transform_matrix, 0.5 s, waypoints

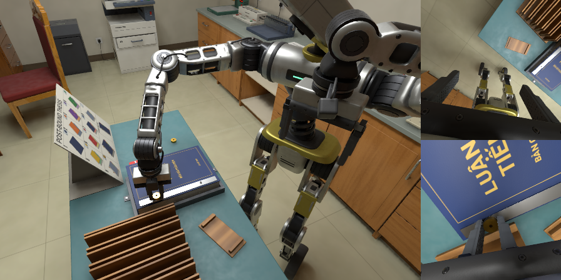R 509 -259 79, 0 0 -100, -76 65 0, 24. L 383 128 433, 0 0 -100, 0 -100 0, 110. Base. Camera 802 208 755, -60 -48 -64, -63 77 1
right matrix: -0.650 -0.760 -0.001 0.509 -0.760 0.650 0.001 -0.259 0.000 0.001 -1.000 0.079; gripper: 0.024
left matrix: 1.000 0.001 -0.001 0.383 0.001 -1.000 -0.001 0.128 -0.001 0.001 -1.000 0.433; gripper: 0.110
base: 0.000 0.000 0.000

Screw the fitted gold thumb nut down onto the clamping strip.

right matrix: -0.652 -0.758 -0.001 0.509 -0.758 0.652 0.001 -0.259 0.000 0.001 -1.000 0.081; gripper: 0.035
left matrix: 1.000 0.001 0.000 0.383 0.001 -1.000 -0.001 0.128 0.000 0.001 -1.000 0.433
